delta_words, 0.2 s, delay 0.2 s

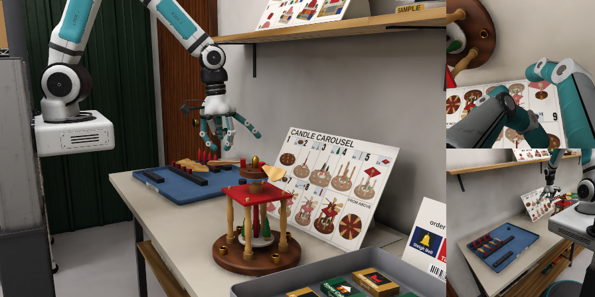R -10 256 1179, 8 99 -8, 57 2 82, 158, tips 0 28 100, 21 -7 146, 69 94 130, -69 95 129, -21 -6 147. Base. Camera 506, -1 22 98, 100 2 0

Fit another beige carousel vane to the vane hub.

R left 31 down 31 away 104 tipnear 2 ccw 33 tipleft 7t500500500i499501500m500500500r501500501l500500500 B500500500
